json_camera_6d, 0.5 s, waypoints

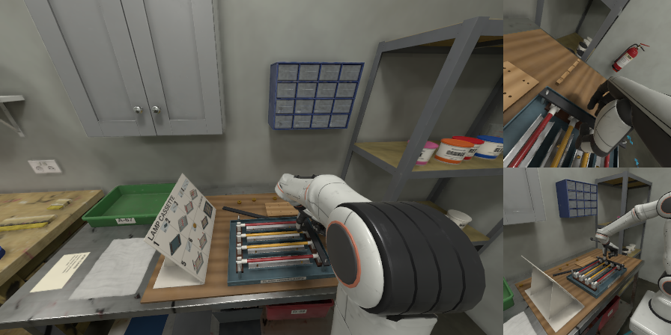R 263 282 743, -1 88 47, 100 -4 8, 22, tips 24 36 154, 24 97 157, 9 62 104, -14 57 89, -31 56 82. Base. Head -5 28. Camera 680, 0 -89 -46
{"arm": {"position": [0.263, 0.282, 0.743], "rotation": [-0.088, -0.474, 0.876, 0.996, -0.036, 0.080], "gripper": 0.022, "thumb": [0.024, 0.036, 0.154], "index": [0.024, 0.097, 0.157], "middle": [0.009, 0.062, 0.104], "ring": [-0.014, 0.057, 0.089], "little": [-0.031, 0.056, 0.082]}, "base": [0.000, 0.000, 0.000], "head": [-0.082, 0.482]}

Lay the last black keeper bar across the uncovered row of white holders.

{"arm": {"position": [0.101, 0.215, 0.823], "rotation": [-0.636, -0.368, 0.679, 0.772, -0.296, 0.563], "gripper": 0.024, "thumb": [0.024, 0.034, 0.155], "index": [0.023, 0.099, 0.157], "middle": [0.009, 0.062, 0.105], "ring": [-0.014, 0.057, 0.093], "little": [-0.030, 0.055, 0.084]}, "base": [0.000, 0.000, 0.000], "head": [-0.082, 0.482]}
